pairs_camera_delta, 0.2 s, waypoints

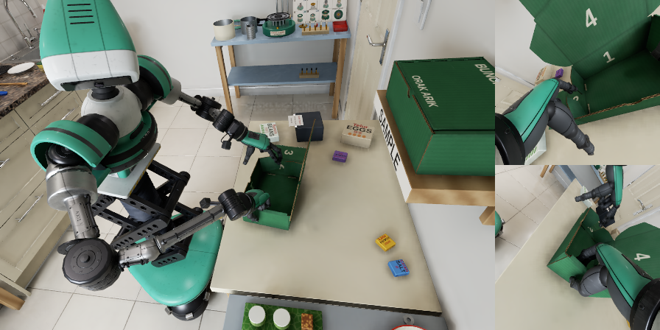R 34 161 901, 30 70 65, 27 -72 64, 17, tips 16 32 123, 23 64 124, 6 64 125, -11 43 55, -22 42 51. L 60 -11 1036, 21 71 67, -97 8 22, 96, tips 12 24 118, 21 -103 125, 4 -106 125, -10 -40 66, -21 -39 59. Base. Camera 784, -11 -72 -69

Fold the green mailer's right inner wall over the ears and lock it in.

R: position x=-1 y=+6 z=+4 rotation rx=-0.2 ry=-0.5 rz=+0.0 grip=-4 thumb thumb_x=+0 thumb_y=+2 thumb_z=-1 index index_x=+0 index_y=-2 index_z=-1 middle middle_x=+0 middle_y=+1 middle_z=+0 ring ring_x=+0 ring_y=+0 ring_z=+1 little little_x=+1 little_y=+0 little_z=+0 | L: position x=+22 y=-16 z=-24 rotation rx=+1.1 ry=+1.8 rz=+6.0 thumb thumb_x=+0 thumb_y=+1 thumb_z=+0 index index_x=+0 index_y=-3 index_z=-1 middle middle_x=+0 middle_y=+0 middle_z=+0 ring ring_x=+0 ring_y=+0 ring_z=+0 little little_x=+0 little_y=+0 little_z=+0 | base forward=+0 left=+0 turn_left=+0.0
